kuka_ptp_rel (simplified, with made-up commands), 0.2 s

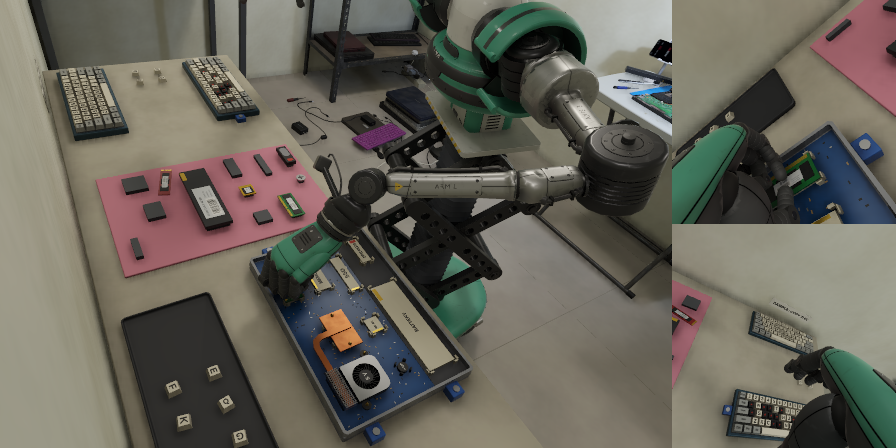R joints 108 41 -70 113 -109 99 -112, 489 -87 290, 0 0 -100, 100 0 0, 96, tips 15 -12 123, 21 106 124, 4 106 125, -13 107 122, -28 104 102. L joints 76 92 -84 111 53 -49 56, 485 458 22, 1 1 -100, -94 -35 -1, 0, tips 18 -36 106, 19 -57 107, 6 -43 74, -10 -40 66, -22 -39 60. Torso joints 217. Base. Camera 568 937 620, -21 -71 -67, -98 16 14

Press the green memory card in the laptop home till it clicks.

R: PTP_REL {A1 0.02, A2 -0.05, A3 0.00, A4 -0.04, A5 0.00, A6 0.02, A7 0.00}
L: PTP_REL {A1 -0.12, A2 0.03, A3 -0.07, A4 -0.01, A5 -0.12, A6 0.18, A7 0.11}
L: SET_index({index_x -0.4, index_y -1.2, index_z 0.1})
